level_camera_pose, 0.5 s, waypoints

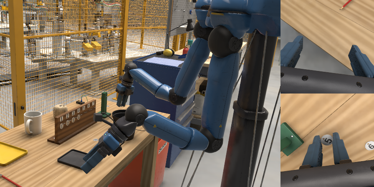R -68 582 1708, -19 98 6, 79 12 60, 24. L -133 512 883, -66 71 -24, -10 24 97, 94. Base. Camera 635, 2 29 96, 100 -8 0
R483645677481598506579512560024 L467628471434571476490524597094 B500500500

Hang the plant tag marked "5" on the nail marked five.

R479628635447583518565526571019
